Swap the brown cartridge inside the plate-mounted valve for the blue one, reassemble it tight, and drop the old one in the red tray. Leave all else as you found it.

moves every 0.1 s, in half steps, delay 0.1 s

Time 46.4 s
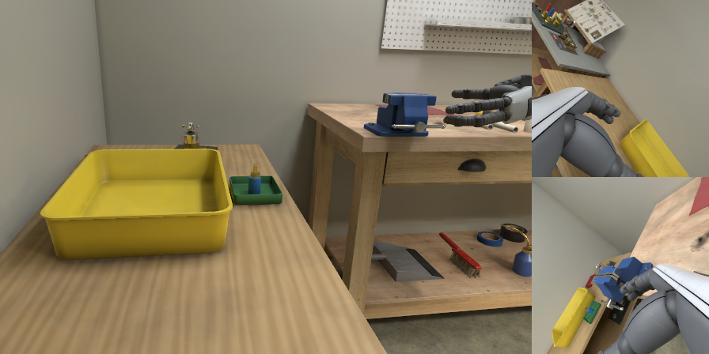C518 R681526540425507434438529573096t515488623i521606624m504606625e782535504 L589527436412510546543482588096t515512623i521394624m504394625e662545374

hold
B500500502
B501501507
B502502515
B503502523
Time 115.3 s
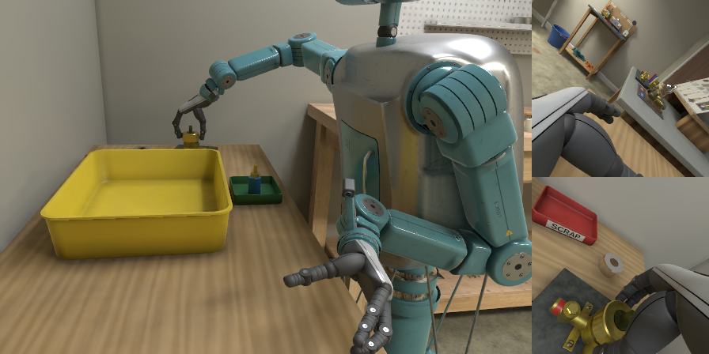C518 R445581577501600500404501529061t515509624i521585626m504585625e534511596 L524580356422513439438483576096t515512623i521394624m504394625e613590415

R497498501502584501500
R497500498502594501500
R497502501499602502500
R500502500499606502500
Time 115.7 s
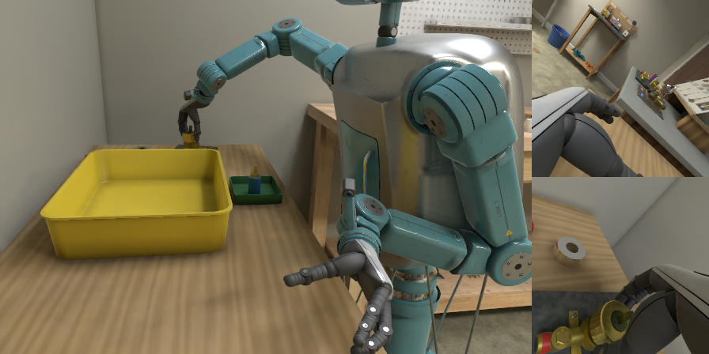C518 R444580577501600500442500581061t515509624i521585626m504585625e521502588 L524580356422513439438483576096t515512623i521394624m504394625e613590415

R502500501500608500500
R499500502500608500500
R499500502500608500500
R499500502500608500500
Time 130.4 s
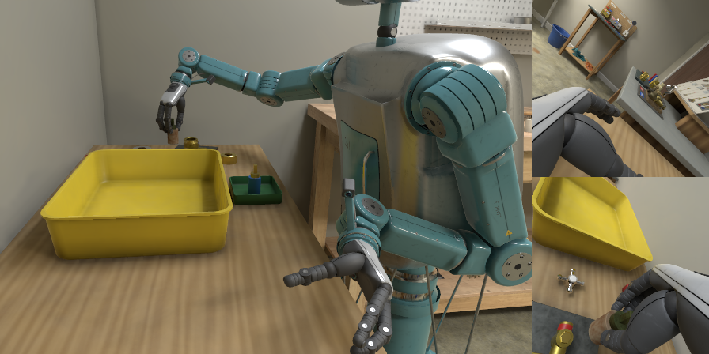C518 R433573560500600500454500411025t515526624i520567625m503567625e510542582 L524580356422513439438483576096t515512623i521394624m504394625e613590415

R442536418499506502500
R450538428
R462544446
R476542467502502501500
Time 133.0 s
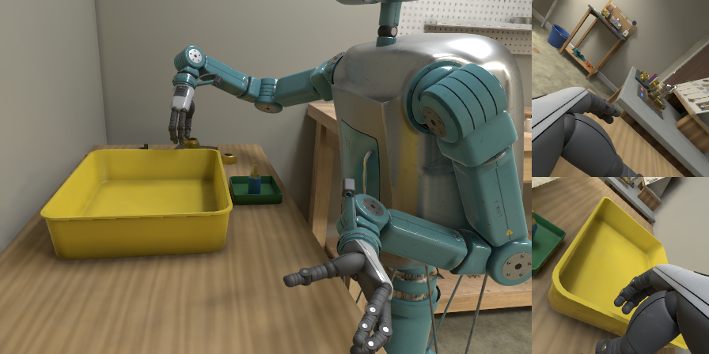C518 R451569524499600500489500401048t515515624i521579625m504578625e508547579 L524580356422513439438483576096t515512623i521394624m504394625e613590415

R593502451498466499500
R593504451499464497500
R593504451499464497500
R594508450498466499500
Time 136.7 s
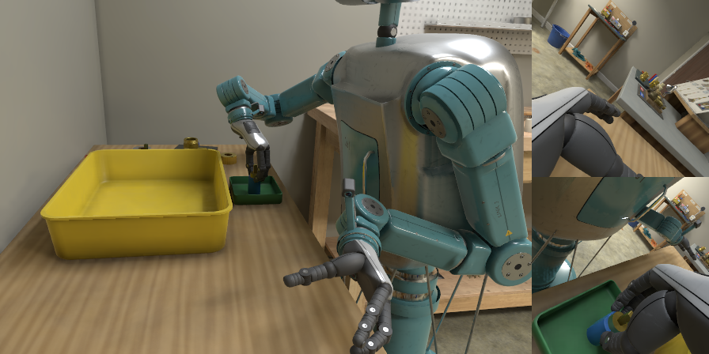C518 R500586498501600500551500414027t515525624i521567625m504568625e514558578 L524580356422513439438483576096t515512623i521394624m504394625e613590415

R499488502i499486496
R498466503m501492497
R489452512499514502500
R479450527500536500500
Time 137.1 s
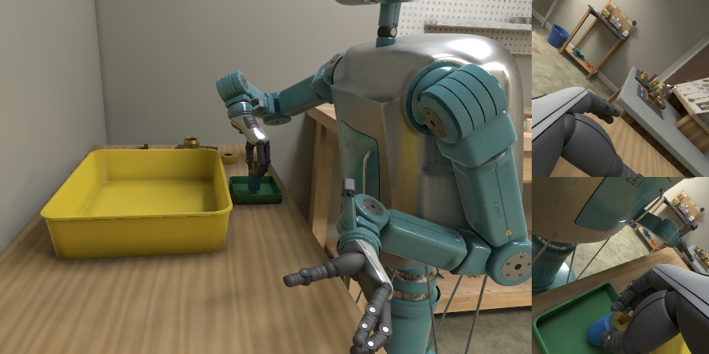C518 R499580499500600500548500412026t515526624i521567625m504568625e513555579 L524580356422513439438483576096t515512623i521394624m504394625e613590415

R471456540500554500500t503525492i499484495m500491497
R465462549500562500500t503528490i499482493m500490496
R462466554500566500500t504531489i499480493m500489496
R463466555500568500500
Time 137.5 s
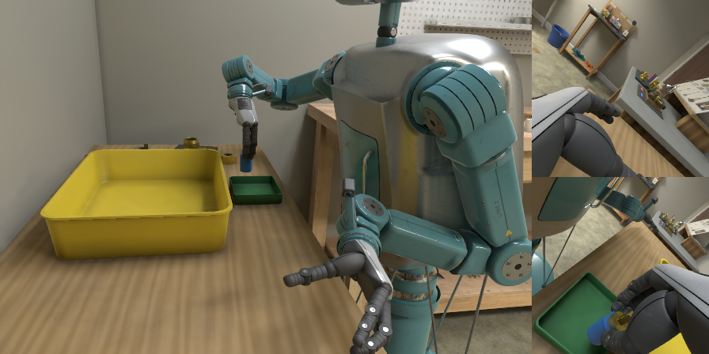C518 R493572507500600500513500401026t515526624i521566625m504568625e520547588 L524580356422513439438483577096t515512623i521394624m504394625e613590415

R463466555500568500500
R462466554500566500500
R462468554500566500500e563378518
R462468554502566501500e557390505
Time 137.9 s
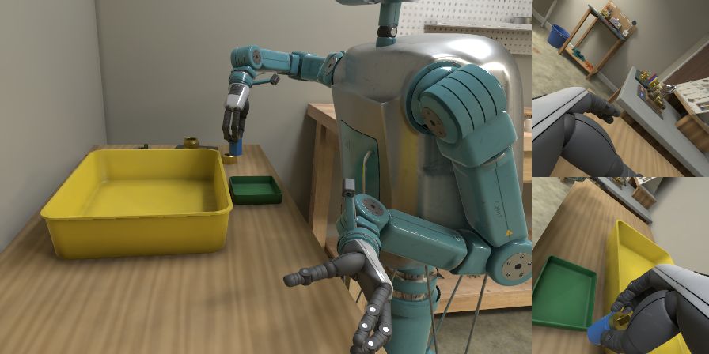C518 R484564520501600500458500409025t515526624i521566625m503567625e537518598 L524580356422513439438483577096t515512623i521394624m504394625e613590415

R462474554502568501500e548410496
R462488554500566500500e536434493
R462498554500566500500
R462504554500568500500
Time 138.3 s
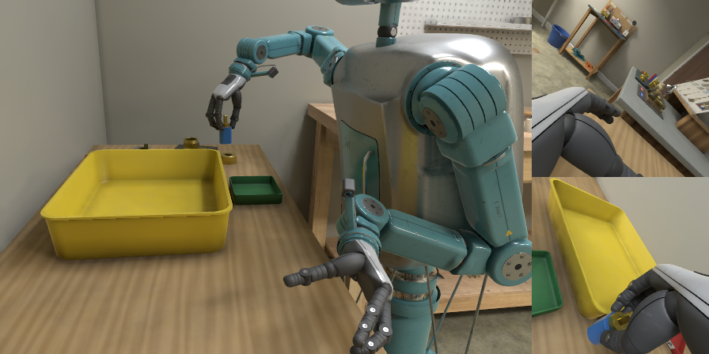C518 R477561530500600500424500435025t515526624i521566625m503567625e544505598 L524580356422513439438483576096t515512623i521394624m504394625e613590415

R462508554500568500500
R462508554502568501500
R462508554502568501500
R462508554500568500500
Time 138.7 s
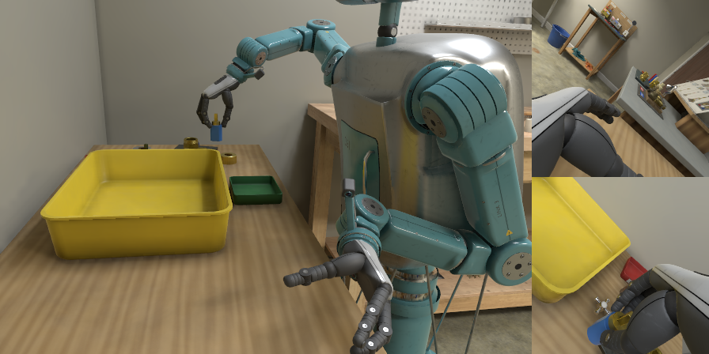C518 R469563542500600500402501479025t515526624i521566625m503567625e545501596 L524580356422513439438483576096t515512623i521394624m504394625e613590415

R462510554500568500500
R462510554502568501500
R466508547502560501500e459570504
R475506541500550500500e469524496
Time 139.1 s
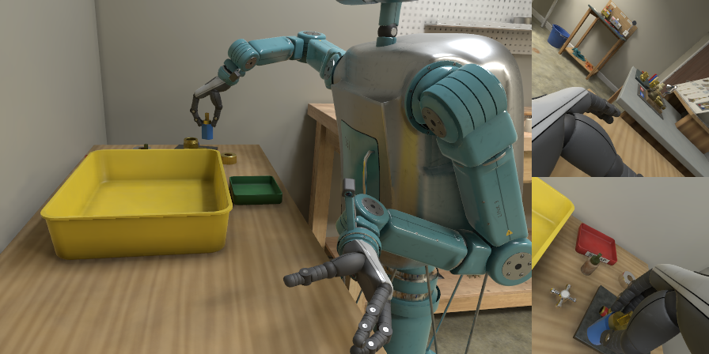C518 R460564553500600500404500527025t515526624i521566625m503567625e539509597 L524580356422513439438483576096t515512623i521394624m504394625e613590415

R479506534500540500500
R480504530500536500500
R474506535500546500500
R467508545502558501500
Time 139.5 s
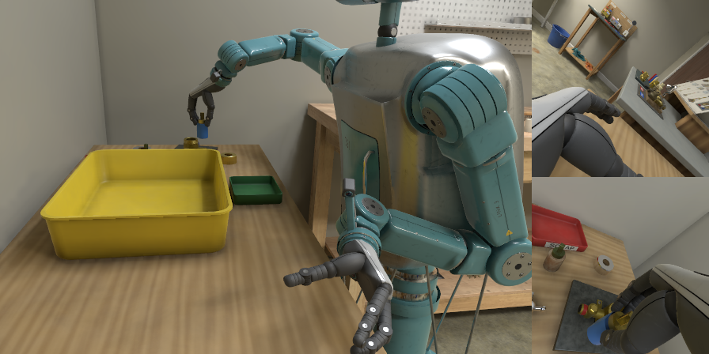C518 R456566561501600499417501555025t515526624i521566625m503567625e533508595 L524580356422513439438483576096t515512623i521394624m504394625e613590415

R462510549502566501500
R462508554500566500500t502531489m501489496
R463508552500564500500
R466508547502560501500
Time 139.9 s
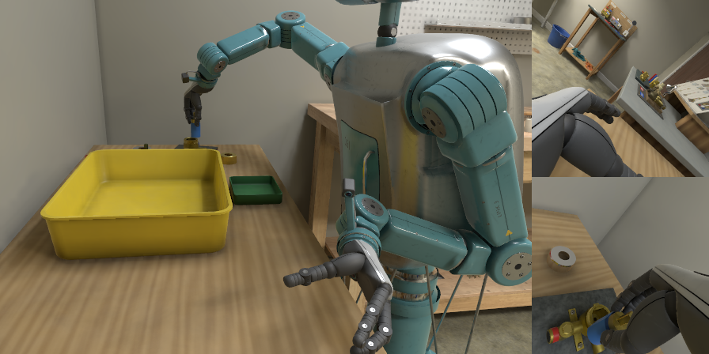C518 R448568572501600500451501587025t515526624i521566625m504567625e521497587 L524580356422513439438483576096t515512623i521394624m504394625e613590415

R477504530502540501500
hold
hold
R502500501
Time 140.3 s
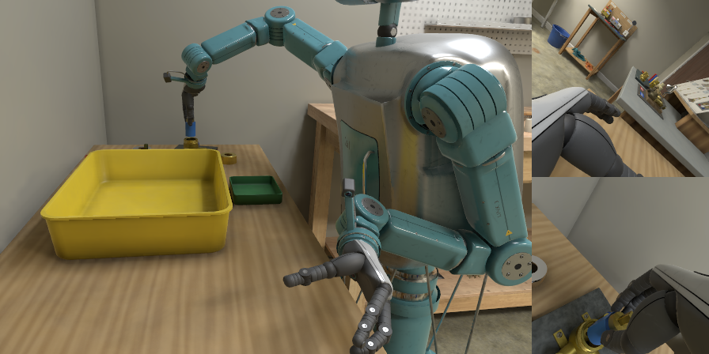C518 R444568577500600500473500596025t515526624i521566625m504567625e513495581 L524580356422513439438483576096t515512623i521394624m504394625e613590415

R500502500500500500500
R500500500
R500504500
R502514501500502500500
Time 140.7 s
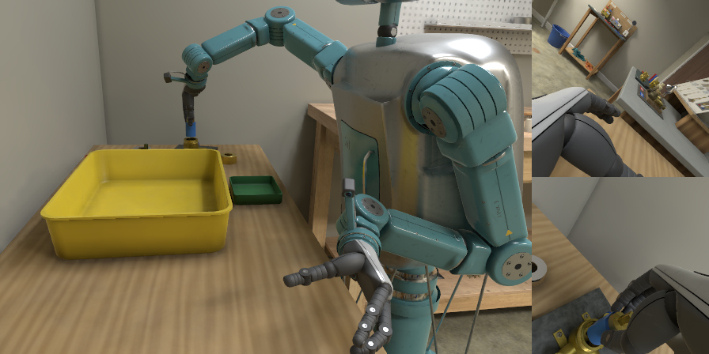C518 R444569577500600500473500596025t515526624i521566625m504567625e514495581 L524580356422513439438483576096t515512623i521394624m504394625e613590415

R502526501
R502528501
R500524500
hold
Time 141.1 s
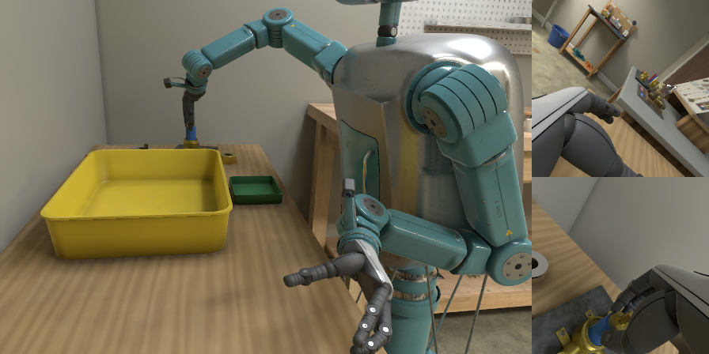C518 R444573577500600500474500596025t515526624i521566625m504567625e512496581 L524580356422513439438483576096t515512623i521394624m504394625e613590415

hold
hold
R503528502
R503540502
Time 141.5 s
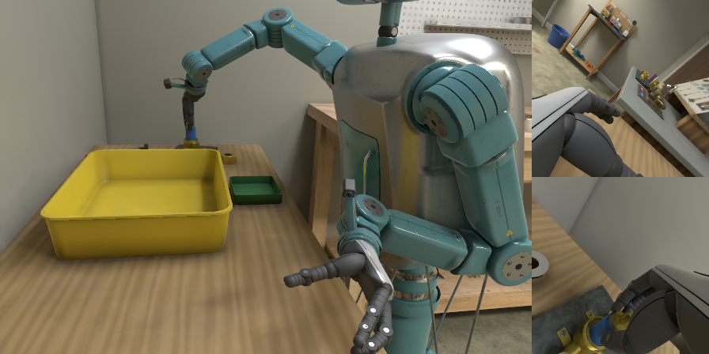C518 R444573577499600500474499596025t514526624i521566625m504567625e512496580 L524580356422513439438483576096t515512623i521394624m504394625e613590415

R503548502
R503550502t504531488m501490497
R503548502
R503542502
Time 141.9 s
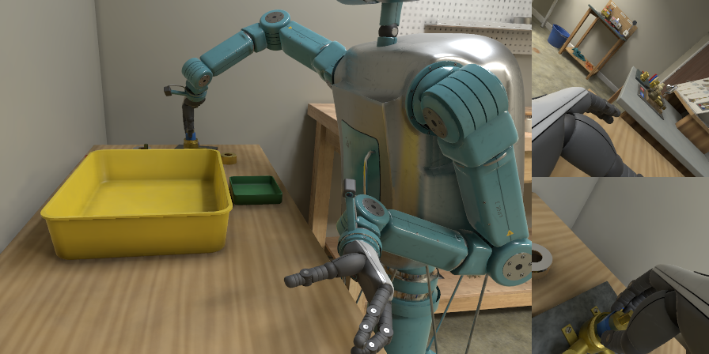C518 R444579577499600501473499596025t514527624i521566625m504567624e510498580 L524580356422513439438483576096t515512623i521394624m504394625e613590415

R503520502
R503498502
R503498502
R502498501
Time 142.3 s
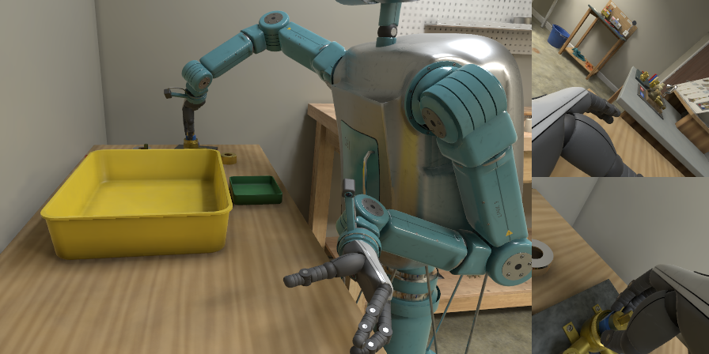C518 R444580577500600500474500596025t515527624i521567625m504568625e510498580 L524580356422513439438483576096t515512623i521394624m504394625e613590415

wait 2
Rt501516495i500490497m500494498
R502496501t500501500i500499500m500499500
Rt500499500i500501500m500501500
R500496500t500499500i499502500m500502500
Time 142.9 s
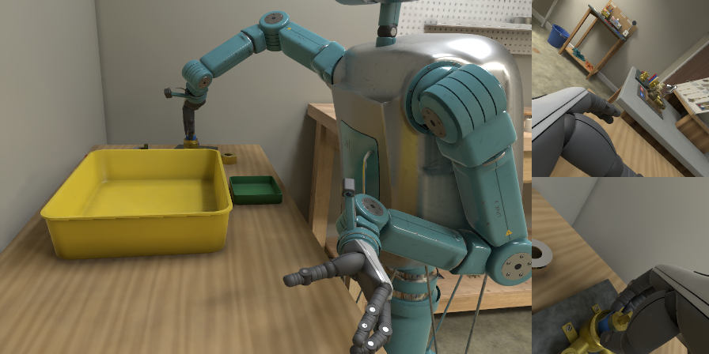C518 R444580577500600500474500596028t515525624i521567625m504568625e510498580 L524580356422513439438483576096t515512623i521394624m504394625e613590415

R501494498t500499500i500502500m500502500
R501490498t500498500i500502500m500503500
R503476499t500492500i500508500m500508500
R506462499500496500500t500487500i500513500m500513500
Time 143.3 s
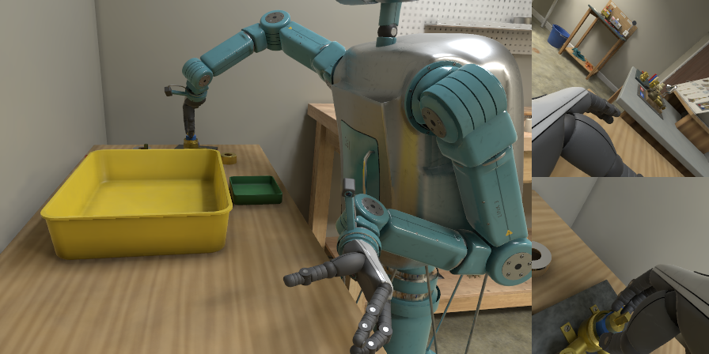C518 R444578577500600500474500596033t515523624i521570625m504571625e511498580 L524580356422513439438483576096t515512623i521394624m504394625e613590415

R512460496500476500500t500485500i500515500m500515500
R518470495500454500500m500509500
R523478494500440500500
R524484492500436500500m500501500
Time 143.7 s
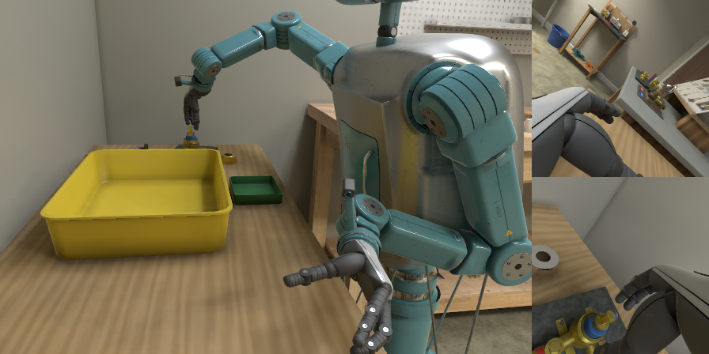C518 R447570576500600500453500588063t515508624i521586626m504586625e519497585 L524580356422513439438483576096t515512623i521394624m504394625e613590415

R522488493500446500500
R516492494501458498500e549580538
R513494494501464498500e538624530
R512496493500464500500e529676514
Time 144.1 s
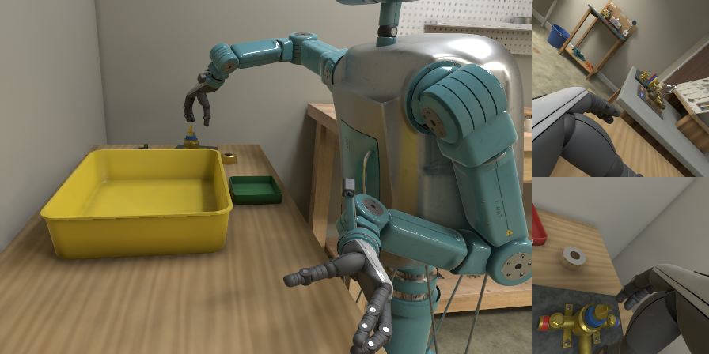C518 R451568575500600501424500565065t515506624i521586626m504586625e532510596 L524580356422513439438483577096t515512623i521394624m504394625e613590415

R518500491500454500500e528678495
R526506493501440498500
R531512497501434498500
R531514494500432500500
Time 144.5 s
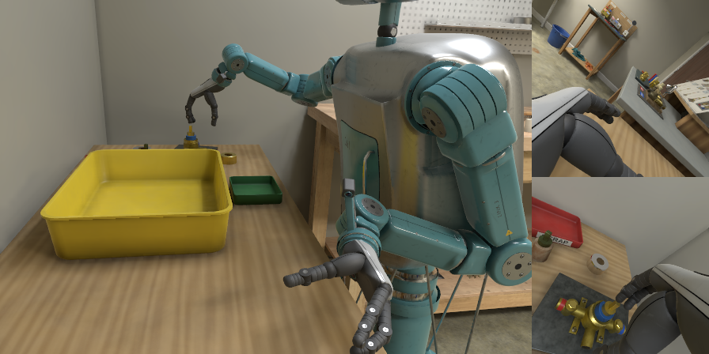C518 R455568573500600500405500532065t515506624i521586626m504587625e539544596 L524580356422513439438483576096t515512623i521394624m504394625e613590415

R530518491500430500500
R527520492501430498500
R527520492501430498500
R527520492500430500500
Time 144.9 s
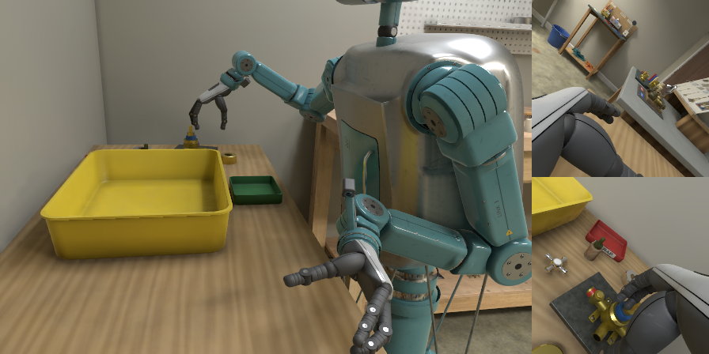C518 R462572571500600500402500482065t515506624i521586626m504587625e547555593 L524580356422513439438483576096t515512623i521394624m504394625e613590415

R530522491500430500500
R530522491500432500500
R527522492500432500500
R527524492500430500500
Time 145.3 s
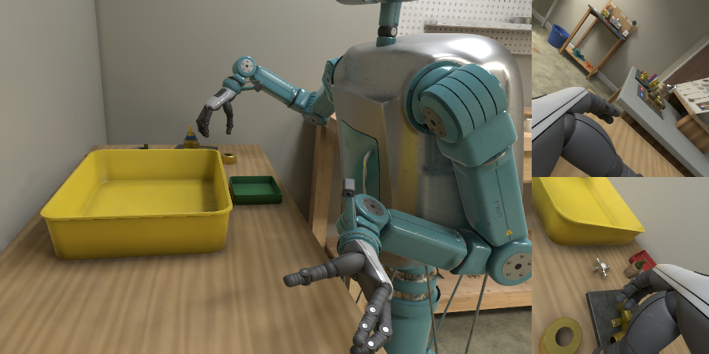C518 R468576569500600499422500437065t515506624i521586626m504587625e549558592 L524580356422513439438483576096t515512623i521394624m504394625e613590415

R528522490500430500500e489480509
R528522490501430498500e488474511
R527522492503430499500e482474509
R526520493500434500500e479478506
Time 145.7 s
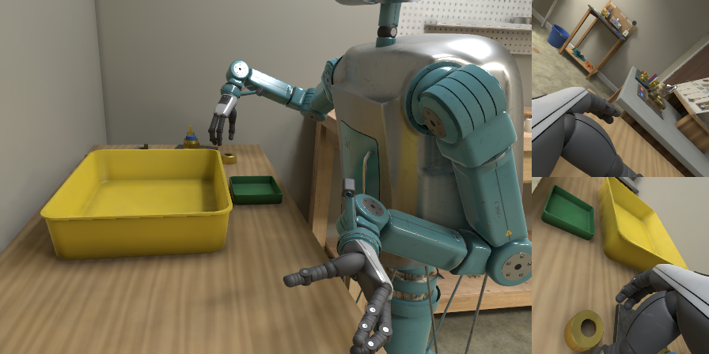C518 R475581567500600500470500405065t515506624i521586626m504587625e546553594 L524580356422513439438483576096t515512623i521394624m504394625e613590415

R518514495500458500500e488486504
R507504497500484500500
hold
R500500500
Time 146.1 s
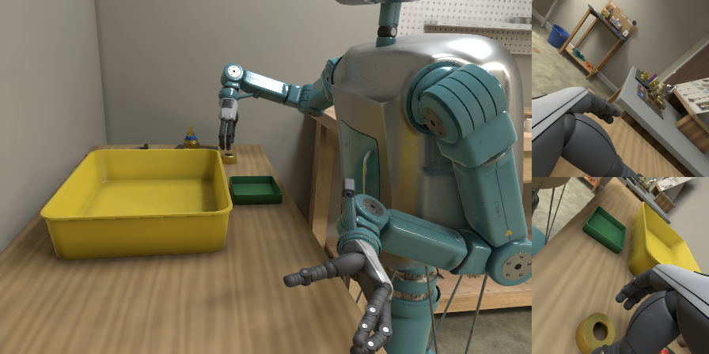C518 R477583566500600500488500401065t515506624i521586626m504587625e544551594 L524580356422513439438483576096t515512623i521394624m504394625e613590415

R500502500
R500516500
R501532503
R501542503
R499542502
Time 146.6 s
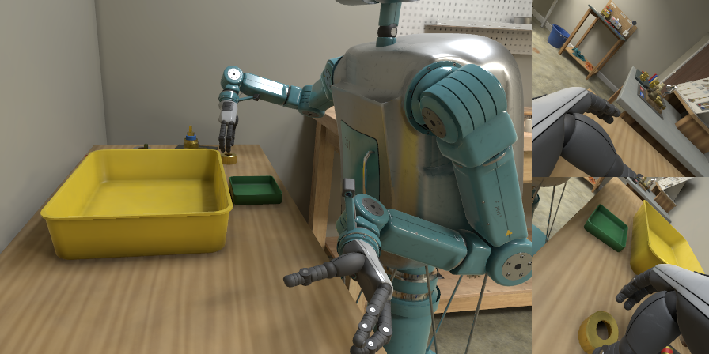C518 R477586566500600500488500401065t515506624i521586626m504587625e545553594 L524580356422513439438483576096t515512623i521394624m504394625e613590415

R500536500
R500526500
R500516500
hold
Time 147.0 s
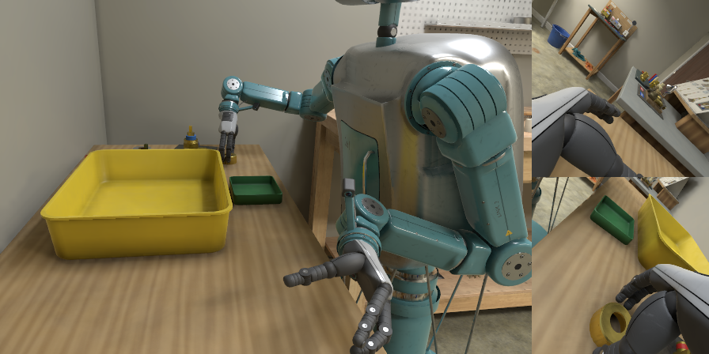C518 R477594567500600500488500401065t515506624i521586626m504587625e545555593 L524580356422513439438483576096t515512623i521394624m504394625e613590415

hold
hold
Rt500505500i500496500m500495500
hold
Rt500505500i500495500m500495500
